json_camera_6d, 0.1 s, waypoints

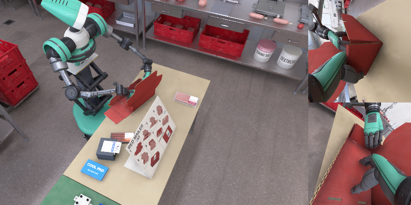R -163 -19 1717, 1 64 77, 80 -47 38, 87, tips 10 -5 124, 21 97 127, 4 96 125, -13 100 121, -28 98 105. L -30 -108 1771, 51 82 24, 68 -56 47, 15, tips 15 -35 124, 21 -66 125, 4 -65 125, -13 -66 122, -28 -64 109. Base. Camera 2119, 1 -64 -77
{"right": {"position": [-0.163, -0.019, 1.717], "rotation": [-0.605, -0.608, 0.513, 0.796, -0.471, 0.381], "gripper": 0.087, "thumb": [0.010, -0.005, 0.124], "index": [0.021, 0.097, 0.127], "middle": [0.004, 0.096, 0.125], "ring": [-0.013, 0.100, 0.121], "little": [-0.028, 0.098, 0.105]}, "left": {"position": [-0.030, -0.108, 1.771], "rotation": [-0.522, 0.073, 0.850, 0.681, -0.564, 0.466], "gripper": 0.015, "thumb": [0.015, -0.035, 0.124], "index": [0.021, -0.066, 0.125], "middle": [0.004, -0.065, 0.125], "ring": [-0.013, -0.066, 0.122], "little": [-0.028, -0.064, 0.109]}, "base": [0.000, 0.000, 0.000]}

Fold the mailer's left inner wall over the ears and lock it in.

{"right": {"position": [-0.164, -0.012, 1.726], "rotation": [-0.612, -0.614, 0.498, 0.791, -0.477, 0.383], "gripper": 0.072, "thumb": [0.015, -0.001, 0.125], "index": [0.021, 0.100, 0.126], "middle": [0.004, 0.097, 0.125], "ring": [-0.013, 0.100, 0.121], "little": [-0.027, 0.100, 0.105]}, "left": {"position": [-0.030, -0.101, 1.778], "rotation": [-0.531, 0.069, 0.844, 0.675, -0.567, 0.471], "gripper": 0.000, "thumb": [0.017, -0.049, 0.119], "index": [0.021, -0.059, 0.123], "middle": [0.004, -0.064, 0.124], "ring": [-0.013, -0.064, 0.122], "little": [-0.028, -0.065, 0.109]}, "base": [0.000, -0.001, -0.001]}
